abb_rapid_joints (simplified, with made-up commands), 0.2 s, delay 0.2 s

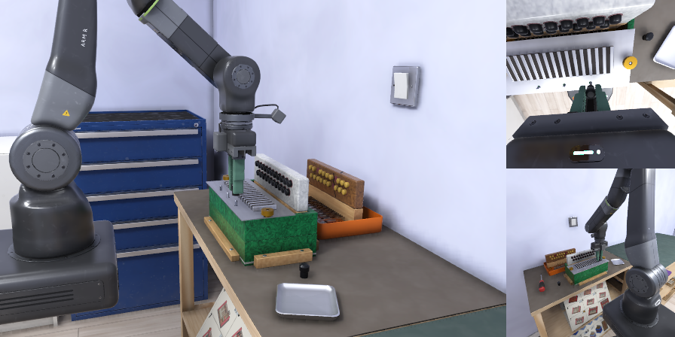R joints -3 21 109 0 50 3, 415 -44 140, 0 0 -100, 1 -100 0, 17. Torso joints 487. Base. Camera 161 -893 387, 32 92 -23, 95 -32 1
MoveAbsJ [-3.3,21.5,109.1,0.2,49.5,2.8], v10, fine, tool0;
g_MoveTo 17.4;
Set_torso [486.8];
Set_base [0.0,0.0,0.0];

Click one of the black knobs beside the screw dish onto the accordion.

MoveAbsJ [-3.3,21.8,109.1,0.3,49.1,2.7], v10, fine, tool0;
g_MoveTo 0.0;
